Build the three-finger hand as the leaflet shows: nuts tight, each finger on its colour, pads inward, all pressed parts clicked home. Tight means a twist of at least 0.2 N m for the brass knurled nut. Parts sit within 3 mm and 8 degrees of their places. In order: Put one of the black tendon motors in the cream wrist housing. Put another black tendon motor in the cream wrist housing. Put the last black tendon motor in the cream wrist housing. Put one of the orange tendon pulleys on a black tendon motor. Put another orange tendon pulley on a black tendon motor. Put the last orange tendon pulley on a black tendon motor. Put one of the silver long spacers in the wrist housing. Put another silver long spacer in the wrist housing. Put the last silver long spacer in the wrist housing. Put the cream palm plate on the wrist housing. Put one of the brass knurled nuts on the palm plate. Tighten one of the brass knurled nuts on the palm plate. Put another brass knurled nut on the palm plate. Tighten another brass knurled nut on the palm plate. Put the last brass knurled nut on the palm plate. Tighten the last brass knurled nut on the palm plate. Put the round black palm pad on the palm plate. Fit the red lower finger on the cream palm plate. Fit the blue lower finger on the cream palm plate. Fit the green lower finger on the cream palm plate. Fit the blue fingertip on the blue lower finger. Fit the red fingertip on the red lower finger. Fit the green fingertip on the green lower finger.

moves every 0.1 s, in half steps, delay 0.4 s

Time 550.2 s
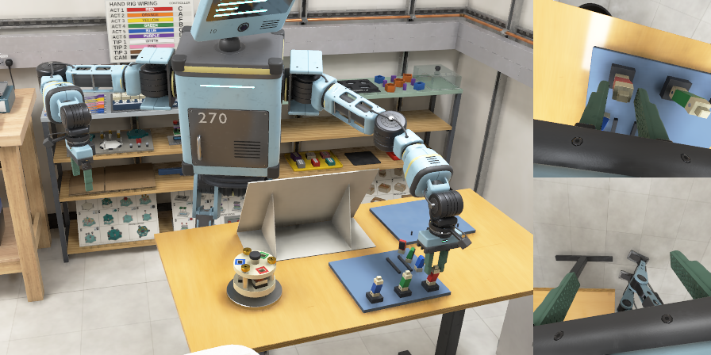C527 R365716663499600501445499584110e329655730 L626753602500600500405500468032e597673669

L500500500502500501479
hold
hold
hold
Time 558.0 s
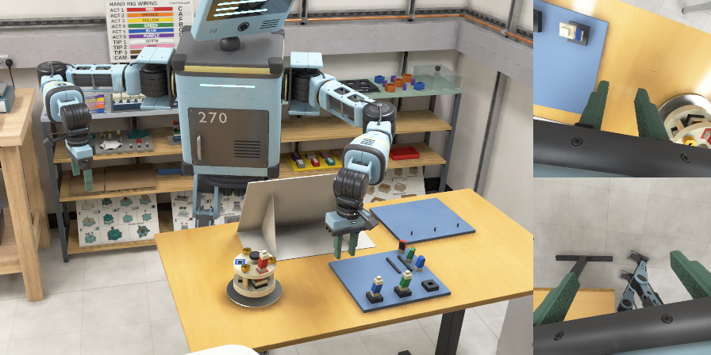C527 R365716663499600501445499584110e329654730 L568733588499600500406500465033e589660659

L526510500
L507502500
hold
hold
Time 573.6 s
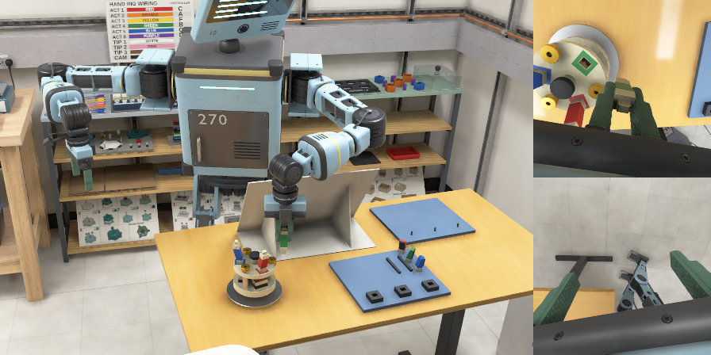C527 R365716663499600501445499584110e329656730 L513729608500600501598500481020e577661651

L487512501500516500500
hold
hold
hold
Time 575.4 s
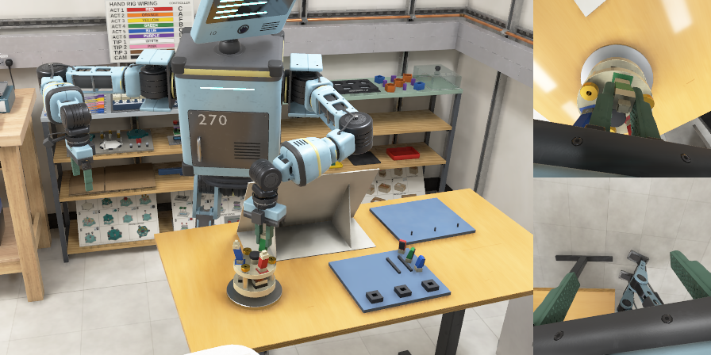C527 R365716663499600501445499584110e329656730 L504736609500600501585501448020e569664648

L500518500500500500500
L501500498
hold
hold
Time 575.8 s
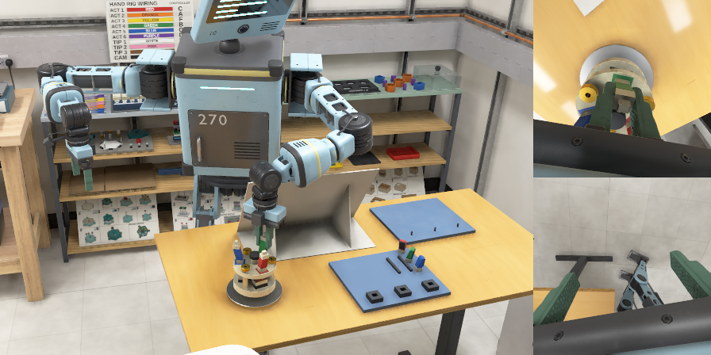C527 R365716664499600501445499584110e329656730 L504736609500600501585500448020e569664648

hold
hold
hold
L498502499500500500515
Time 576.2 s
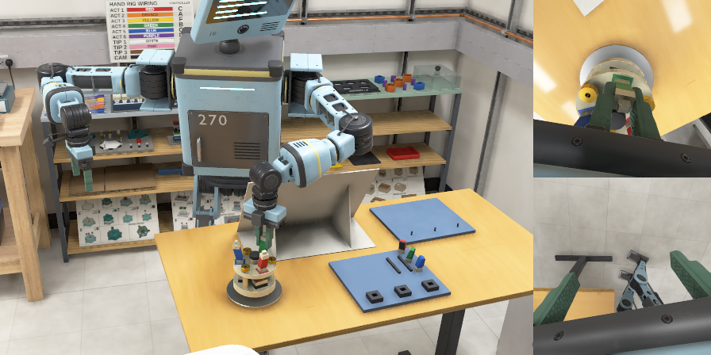C527 R365717663499600501445499584110e329656730 L504736609500600501585500448020e569664648

L498502499500500500509
L500500500
hold
hold
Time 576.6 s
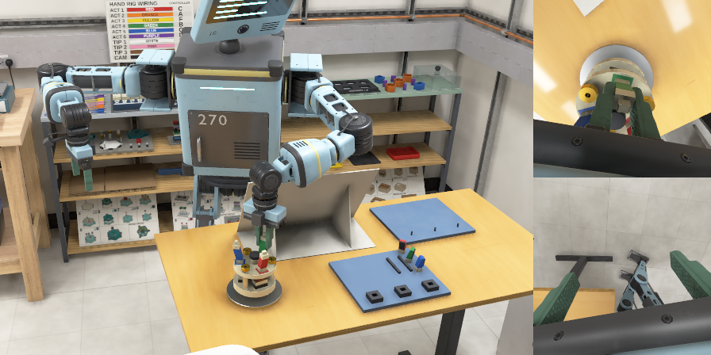C527 R365716663499600501445499584110e329656730 L504736609500600501585500448026e569664648

hold
L500480500
L500456500
L504422501500496500500
L514404504500492500500
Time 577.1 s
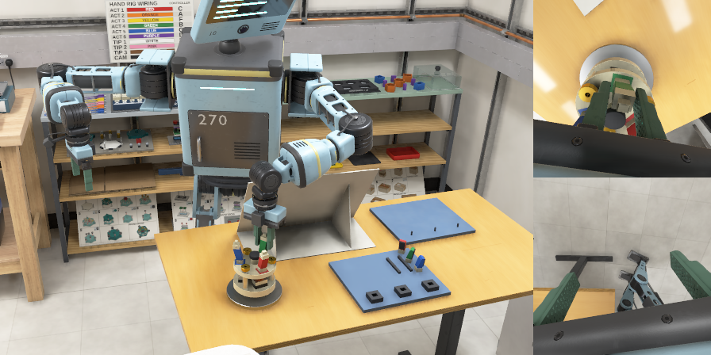C527 R365716663499600501445499584110e329656730 L504736609500600501585500448029e569664648

L543418507500476500500
L573452512500460500500
L592488512500450500500
L597512513500446500500
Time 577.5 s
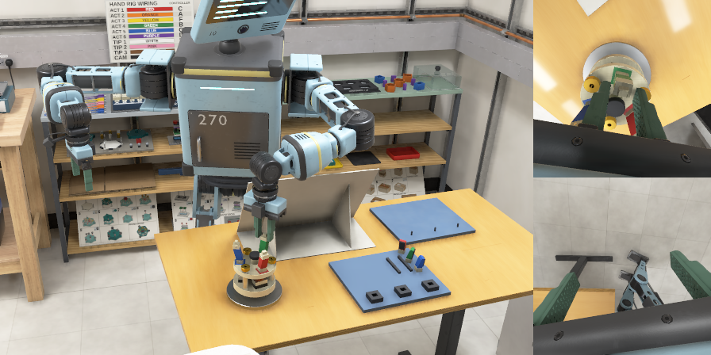C527 R365716663499600501445499584110e329656730 L505724609500600501586500450029e572657648

L597528513502446501500e567506548
L596532515500448500500
L596532515500448500500
L596534515500448500500
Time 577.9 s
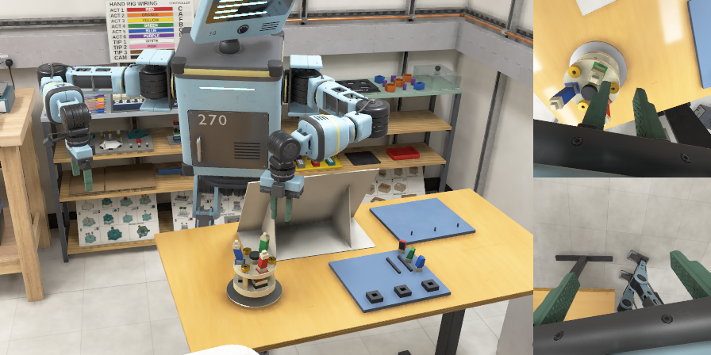C527 R365716663499600501445499584110e329656730 L521716611500600500598500478029e587655657

L595530512500448500500
L594530513501448498500
L594532513500448500500
L596532515500448500500
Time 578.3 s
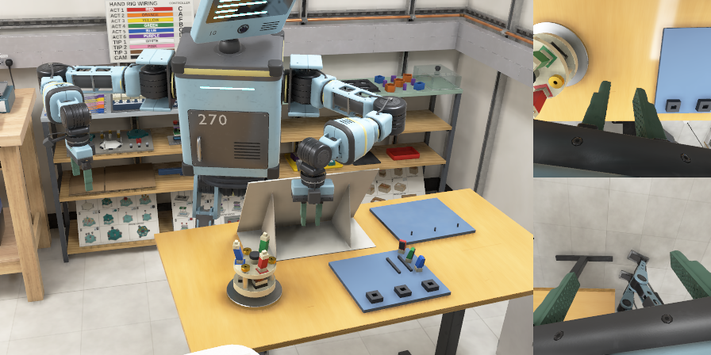C527 R365716663499600501445499584110e329656730 L544723614500600500597500523029e600657668

L597532513500446500500
L594532513500446500500e527500544
L594532513500448500500
L596530515498448499500
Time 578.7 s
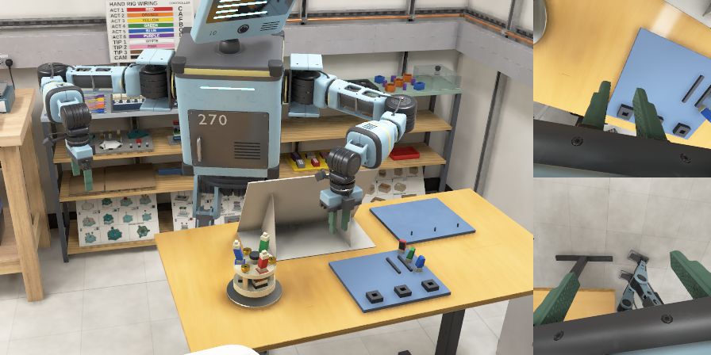C527 R365716663499600501445499584110e329656730 L565730617500600500581500559029e608660680

L596530515498448499500
L596532515500448500500
L594532513500448500500
L592530512500448500500
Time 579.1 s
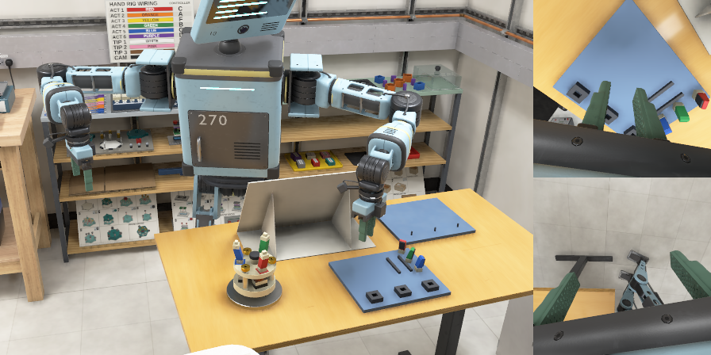C527 R365716663499600501445499584110e329656730 L586737620500600500552500586029e614660689

L592530512500450500500
L587528514500452500500
L567522510498464499500
L543514507498476499500
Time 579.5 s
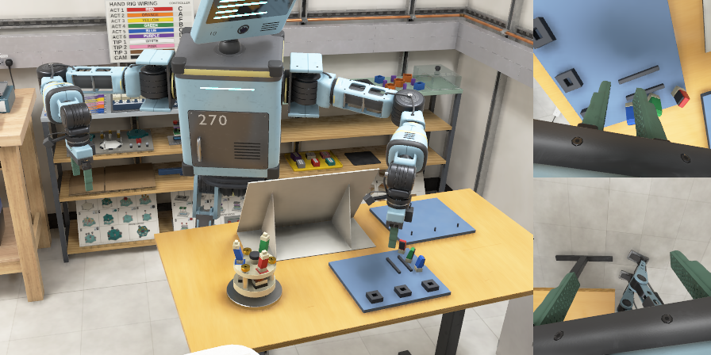C527 R365716663499600501445499584110e329656730 L606744623500600500514500599029e616662695

L521506501500488500500
hold
hold
L500500500
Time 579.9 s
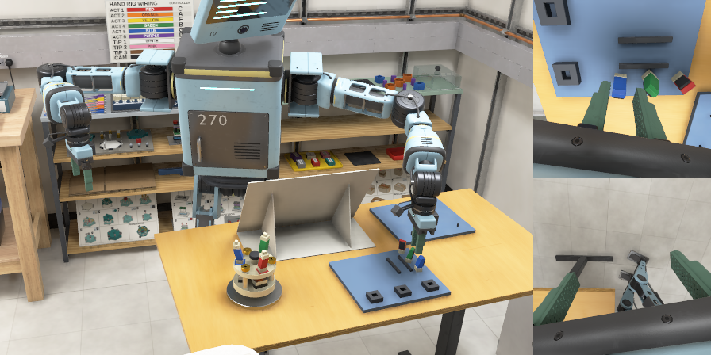C527 R365716663499600501445499584110e329656730 L620748625500600500488500599029e617663697

L500504500
L500518500
L500534500501500498500
L500546500
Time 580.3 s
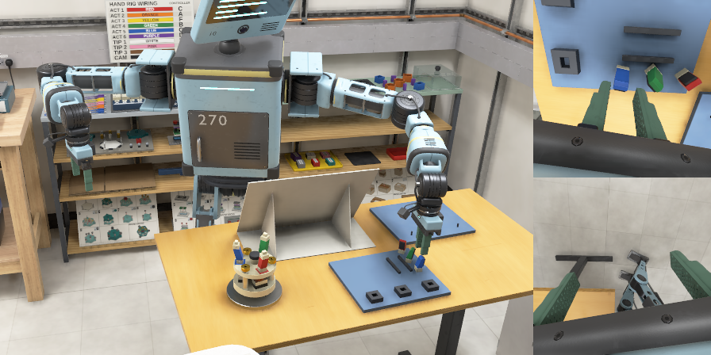C527 R365716663499600501445499584110e329656730 L622749625500600500485500599029e616663696

L498550499e490510482
L502546501
L501538498
L500524500
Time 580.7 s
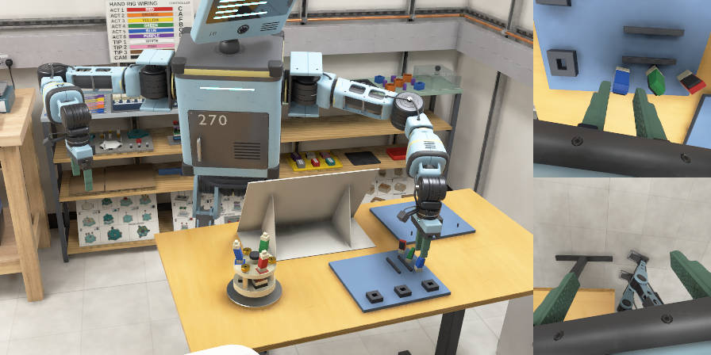C527 R365716663499600501445499584110e329656730 L621755625500600500485500599029e615666694

hold
L500500500
hold
L500500500498500499482
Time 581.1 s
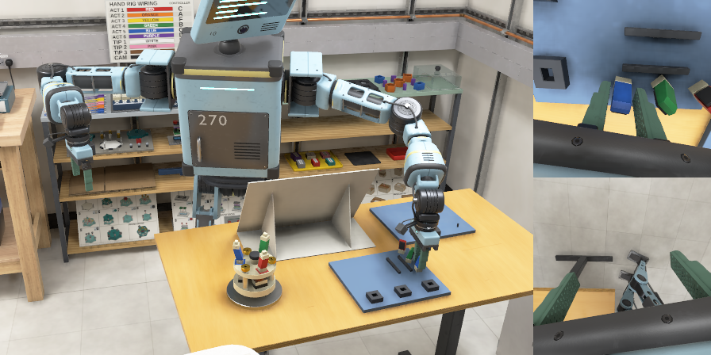C527 R365716663499600501445499584110e329656730 L622763625500600500485500599029e614668691

L500500500
hold
hold
L500496500
L500480500
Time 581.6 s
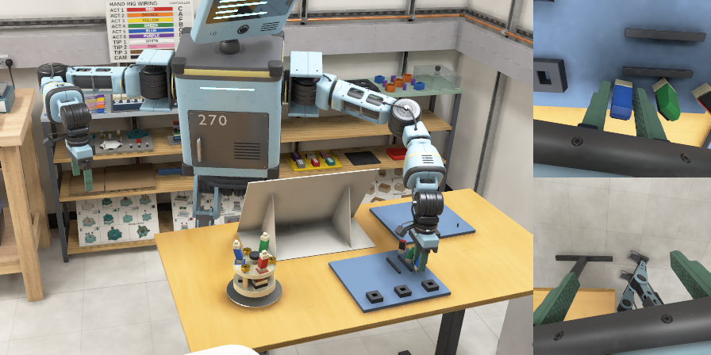C527 R365716663499600501445499584110e329656730 L622763625501600500485501599020e614668691

L492462497
L464444493500502500500
L431436488
L405446481502504501500
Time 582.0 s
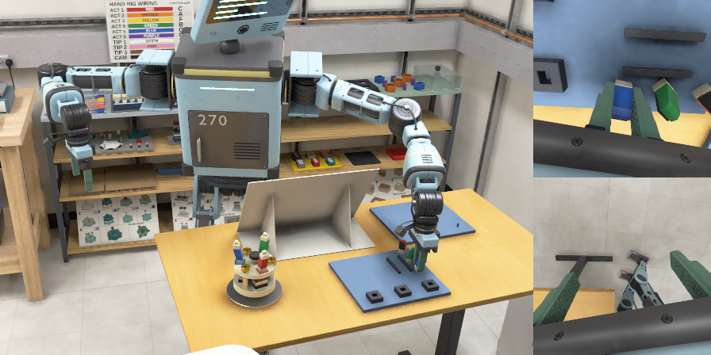C527 R365716663499600501445499584110e329656730 L622762625501600500485501599020e614667692

L393460478502504501500
L384466477502504501500
L384466477500504500500e482490462
L386466478500504500500
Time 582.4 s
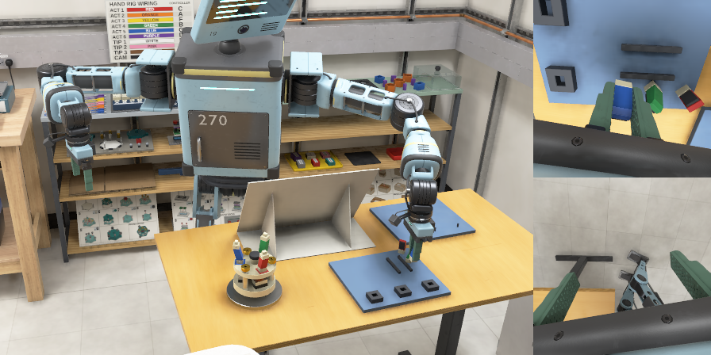C527 R365716663499600501445499584110e329656730 L611751623501600499486501599020e615663693

L384466477500504500500
L383470478502504501500
L384466477500506500500
L384466477
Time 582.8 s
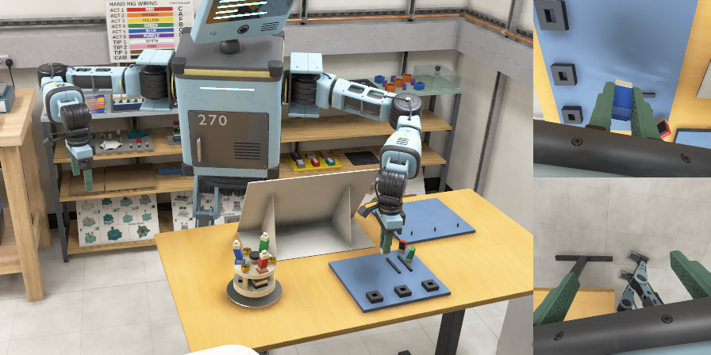C527 R365716663499600501445499584110e329655730 L584742618501600500490501599020e612662686

L384466477499504502500e451488437
L386466478499504502500
L386466478500504500500
L386466478502504501500
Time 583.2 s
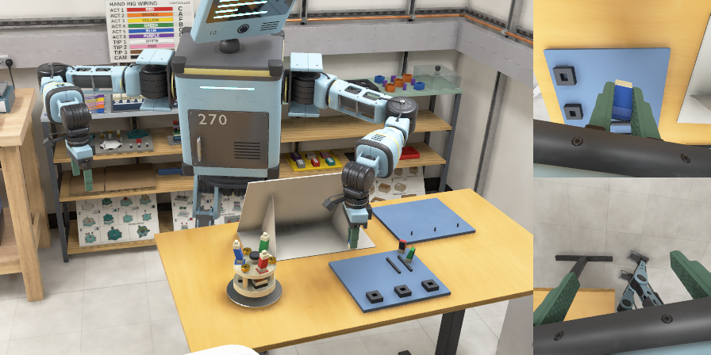C527 R365716663499600501445499584110e329656730 L561736614501600500493500600020e603662673

L384466477501506503500
L384466480
L384466480500504500500
L384466477498504499500e405480452
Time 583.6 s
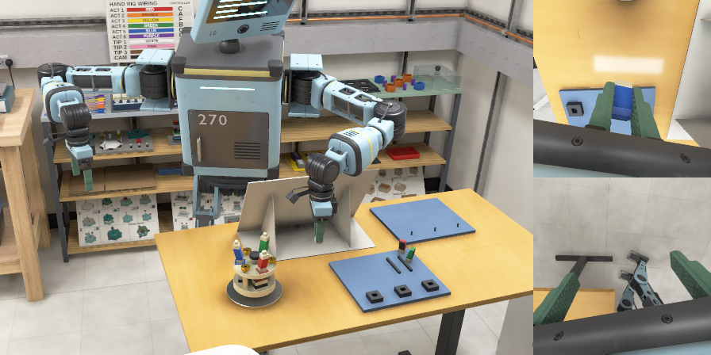C527 R365716663499600501445499584110e329656730 L536728609501600500496500600020e590659659

L386468478498504499500
L389476480499504502500
L398488481499504502500
L431508486500504500500
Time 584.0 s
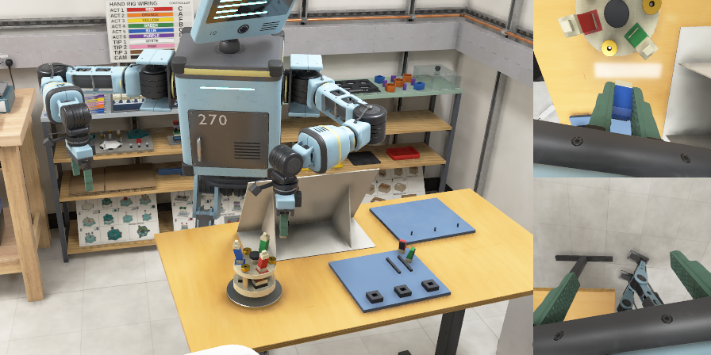C527 R365716663499600501445499584110e329656730 L511721604501600501499500600020e571657648

L464526493
L489524498
hold
hold
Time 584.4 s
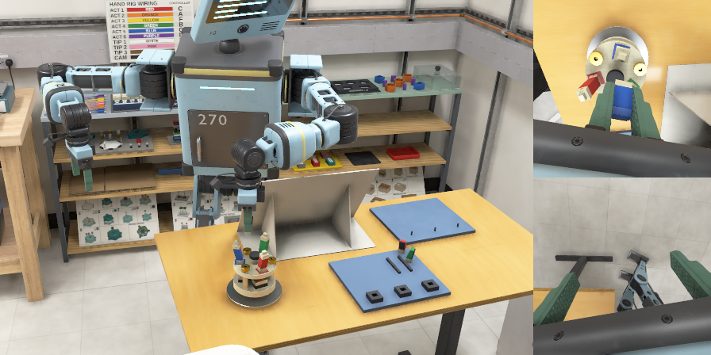C527 R365716663499600501445499584110e329656730 L487717600501600500502500600020e551656642

L500500500
hold
L498504499
L498510499
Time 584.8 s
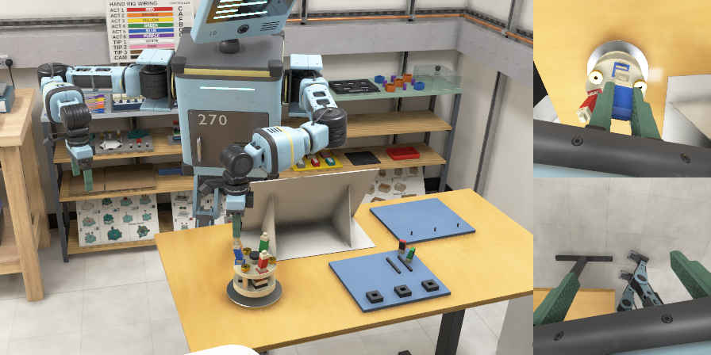C527 R365716663499600501445499584110e329656730 L486720599501600500503500600020e550658642

L498512499501500498500
L500510500
L500508500
L500510500
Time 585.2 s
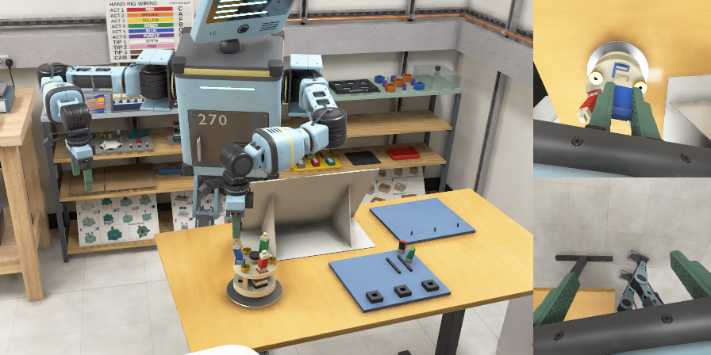C527 R365716663499600501445499584110e329656730 L486721599501600500503500600020e549658642

L500510500
L502512501
L502512501
L502514501
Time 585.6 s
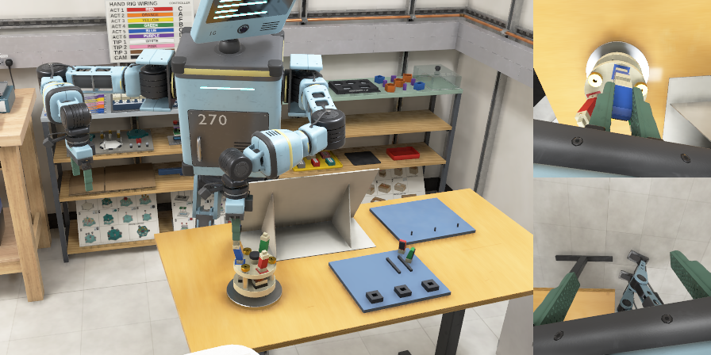C527 R365716663499600501445499584110e329656730 L485723599501600500503500600020e549659642

L502516501
L502518501
L502518501
L502520501
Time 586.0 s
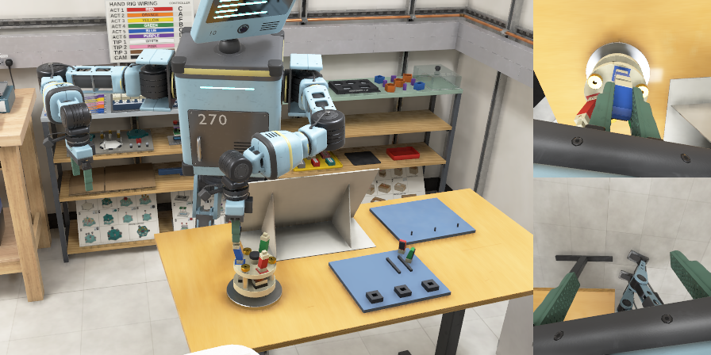C527 R365716663499600501445499584110e329656730 L485725599501600500503500600020e549660642

L500500500
hold
hold
hold
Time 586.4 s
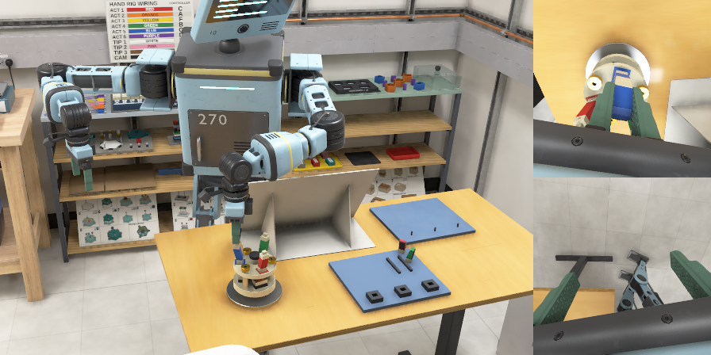C527 R365716664499600501445499584110e329656730 L485725599501600500503500600020e548660642

hold
hold
L502500501500500500515
L502500501500500500509
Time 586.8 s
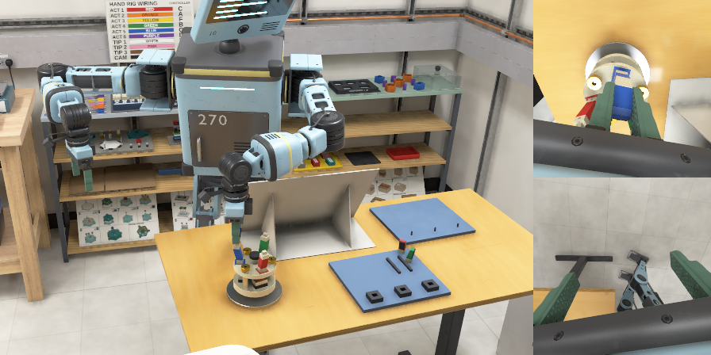C527 R365716663499600501445499584110e329656730 L485725599501600500503500600020e548660642

hold
hold
hold
hold
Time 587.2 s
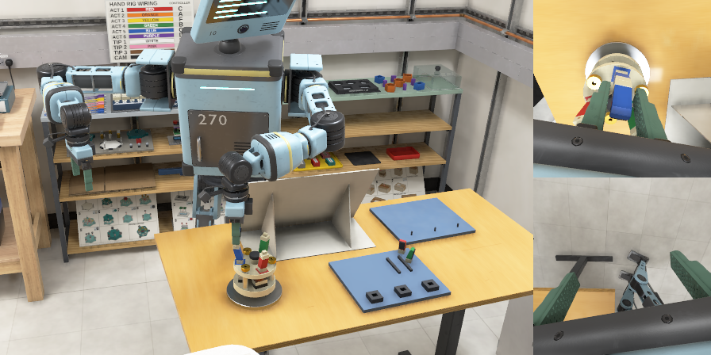C527 R365716663499600501445499584110e329656730 L486725599501600500503500600029e549660642

L500480500
L500454500
L506420502
L518400502500496500500
L552406505500488500500
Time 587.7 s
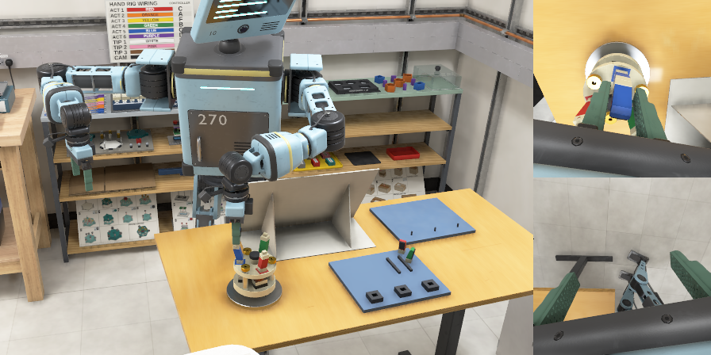C527 R365716663499600501445499584110e329656730 L486724599501600501503499600029e549660642

L586434508500480500504
L610468510500476500500
L618496510502474501500
L619514511502472501500
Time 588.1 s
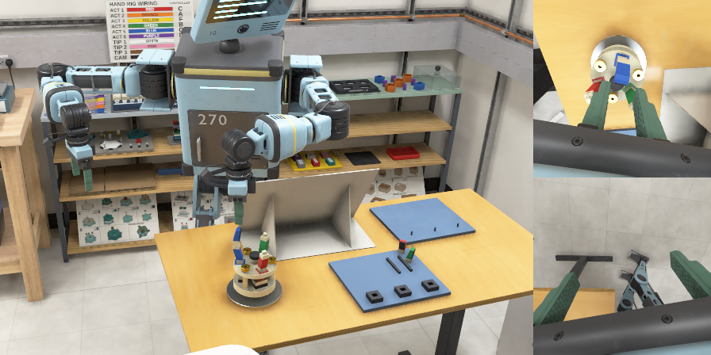C527 R365716663499600501445499584110e329656730 L490705600501600500499500600029e554650643

L618524513500474500500
L619528511500474500500e584508550
L619528511500474500500
L619526511500472500500
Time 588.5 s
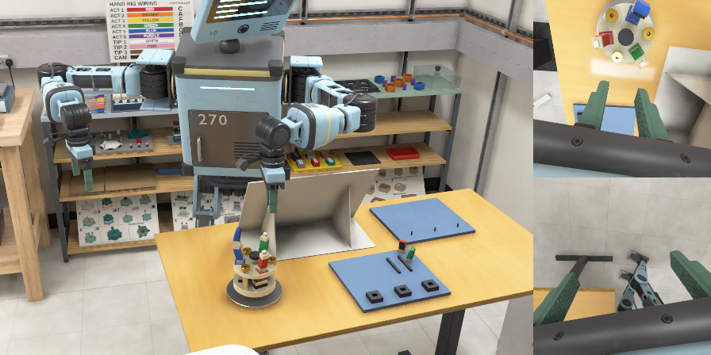C527 R365716663499600501445499584110e329656730 L518703602501600500477500597033e575649650

L619530511501472498500
L618526510500474500500
L617526512500474500500
L619528518500472500500
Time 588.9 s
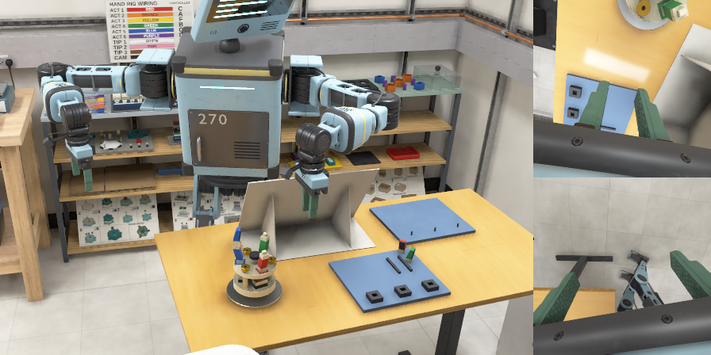C527 R365716663499600501445499584110e329655730 L541708604500600500460500592033e593652662

L615528525500472500500
L609526538500474500500
L605526552500474500500
L598528566500474500500
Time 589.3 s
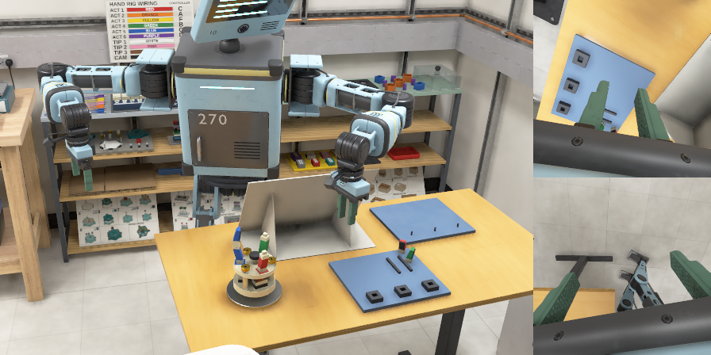C527 R365716663499600501445499584110e329655730 L570715608500600500440500580033e605655674

L590528578500474500500
L582526587500474500500
L576524592500476500500
L568522597500478500500
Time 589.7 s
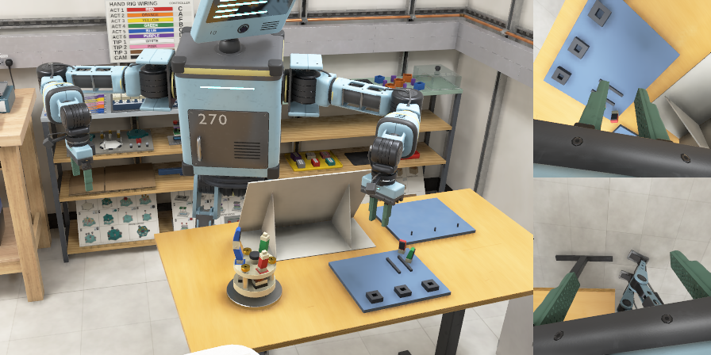C527 R365716663499600501445499584110e329655730 L590720617500600500427500569033e614657691

L559522593500480500500
L545516574500484500500
L528510549500488500500e504500548
L514506523e502504525
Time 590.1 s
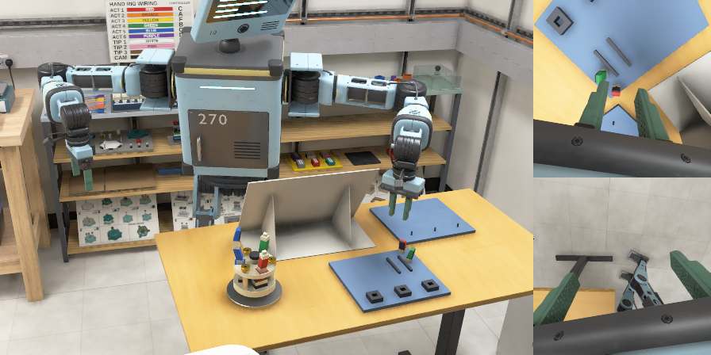C527 R365716663499600501445499584110e329655730 L606725637500600500416500554033e621656712

Le501504506
hold
hold
hold
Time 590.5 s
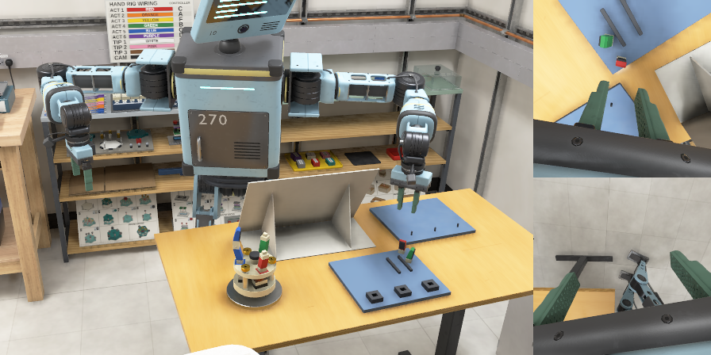C527 R365716663499600501445499584110e329656730 L613728649500600499411500546033e622656724

hold
L500518500
L500542500
L500574500501500498500
L501596498
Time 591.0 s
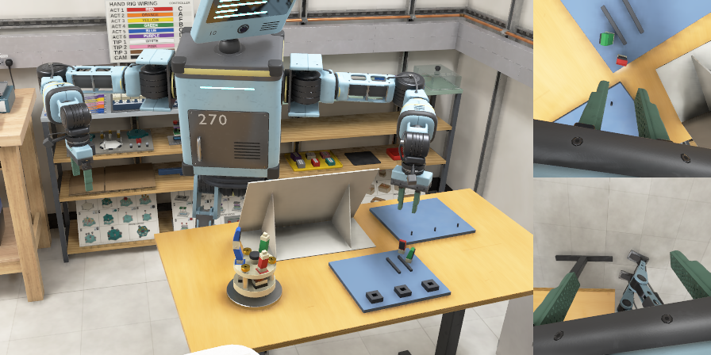C527 R365716663499600501445499584110e329656730 L613728649500600500411500546033e622656724

L501596498
L500582500
L500568500
L500556500
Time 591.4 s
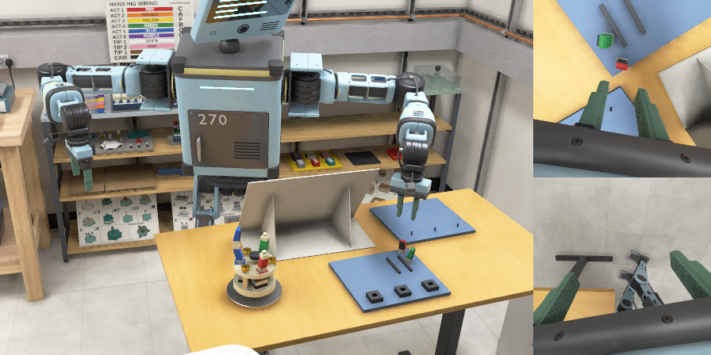C527 R365716663499600501445499584110e329656730 L613743649500600500411500546033e622657720

L500546500
L500538500
L501522498
hold
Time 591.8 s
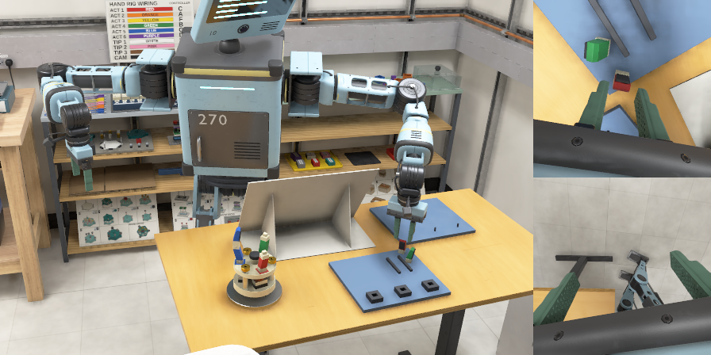C527 R365716663499600501445499584110e329656730 L613758649500600500411500546033e621660713

hold
hold
L500500500500500500478
hold
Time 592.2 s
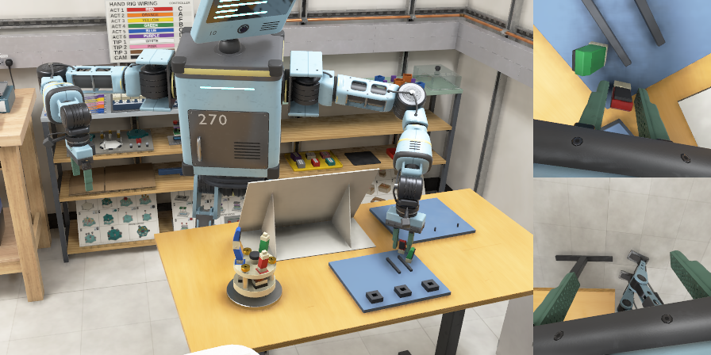C527 R365716663499600501445499584110e329656730 L613764649500600500411500546033e620662710

hold
hold
L500488500
L500468500
L498442489500504500500
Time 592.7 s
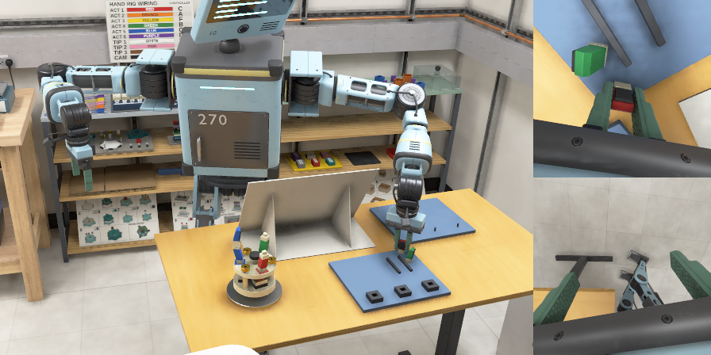C527 R365716663499600501445499584110e329656730 L613764649500600500411500546020e620662710

L495416471500510500500
L493410445502516501500
L490424420502524501500
L486448400503530499500e483500420
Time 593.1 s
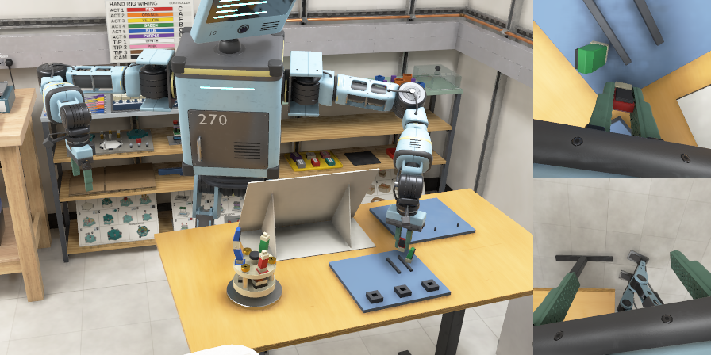C527 R365716663499600501445499584110e329656730 L613759649500600500411500547020e621660713

L484466389501532498500
L478474388498536499500
L465482396500540500500
L451484406500544500500
